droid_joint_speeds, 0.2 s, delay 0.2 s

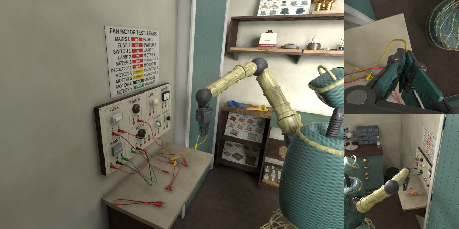R joints 154 35 37 114 -45 -77 6, 604 -208 979, -9 -8 -99, -64 76 0, 2. Torso joints 420. Base. Camera 617 921 1500, 15 -93 -34, -99 -17 2

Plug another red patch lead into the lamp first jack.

[0.15, 0.05, 0.11, -0.06, 0.07, -0.22, -0.22, 1.00, -0.003, 0.000, 0.000, 0.00]
